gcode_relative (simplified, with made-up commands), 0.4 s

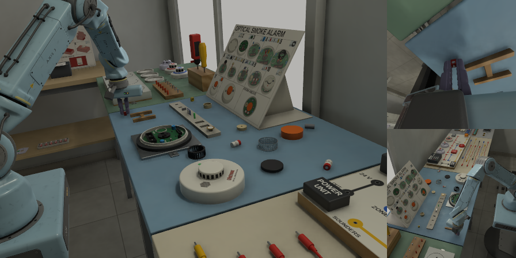R 403 431 21, 0 0 -100, 96 -29 0, 9. Base. Camera 301 -716 384, 28 88 -38, 94 -34 -9

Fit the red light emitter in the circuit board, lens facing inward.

G91 G1 X7.2 Y-29.4 Z37.7 A-0.6 B0.1 C-24.6 S6.1
